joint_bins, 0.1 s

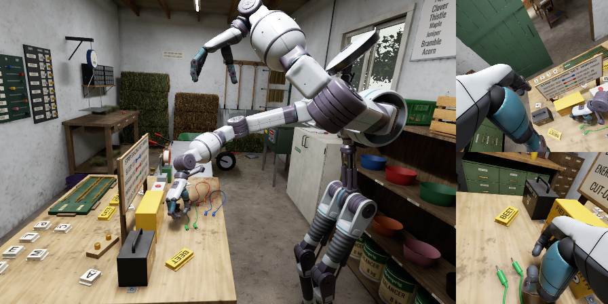R joints 84 22 -93 64 102 -39 -11, 804 45 51, -20 19 -96, 69 73 0, 11, tips 24 36 133, 26 81 135, 9 55 93. L joints 108 36 -54 99 67 -109 51, 697 138 655, 0 0 -100, -100 0 0, 119, tips 21 14 152, 30 -130 154, 6 -130 154. Torso joints 544. Base. Camera 867 1074 643, -23 -94 -26, -97 23 6

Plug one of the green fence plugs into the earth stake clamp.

127 128 125 131 123 133 137 23 128 128 128 128 128 128 128 128 128 128 128 128 128 128 128 128 255 128 128 128 128 128 128 128 128 128 128 128 128 128
